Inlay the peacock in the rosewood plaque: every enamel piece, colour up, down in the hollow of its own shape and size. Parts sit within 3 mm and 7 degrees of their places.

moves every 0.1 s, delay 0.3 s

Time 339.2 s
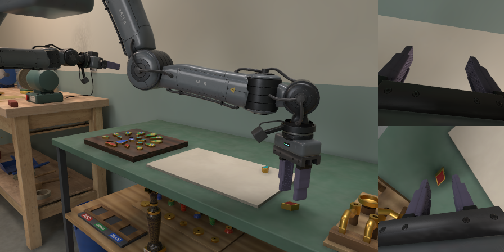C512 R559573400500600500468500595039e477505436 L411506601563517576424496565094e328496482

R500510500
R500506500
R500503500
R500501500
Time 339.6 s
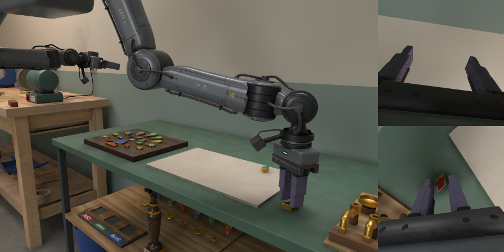C512 R558578400500600500468500595028e477505435 L411506601563517576424496565094e328496482

hold
hold
R500500500500500500472
hold
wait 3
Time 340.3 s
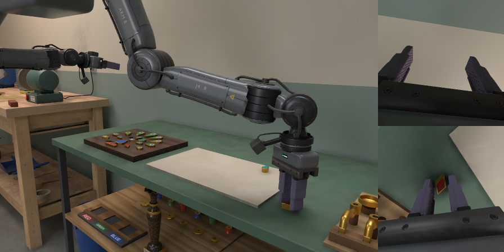C512 R558579400500600500468500595028e477505435 L411506601563517576424496565094e328496482

hold
R500496500
R500488500
R500482503
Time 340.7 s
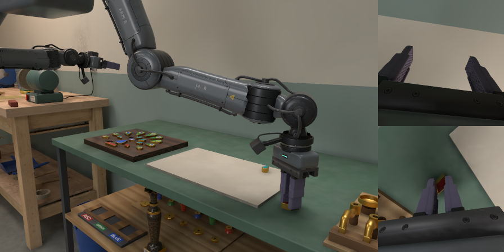C512 R558579400500600500468500595017e477505435 L411506601563517576424496565094e328496482

R499478508
R497480521
R494484538500501500500
R491491552
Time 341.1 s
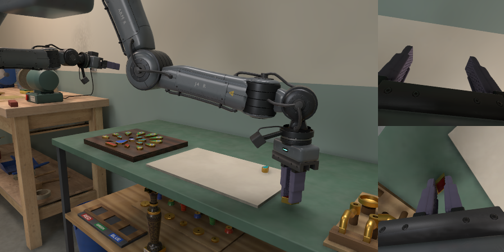C512 R558575400500600500468500595017e476506436 L411506601563517576424496565094e328496482

R488497558500502501500
R485500560
R483500561501502500500
R481500560
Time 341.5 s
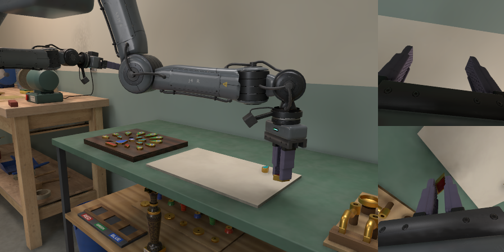C512 R556568416500600499469501595017e469508442 L411506601563517576424496564094e328496482

R478500559501501500500
R475500558500501500500
R472501557500502500500
R469501555
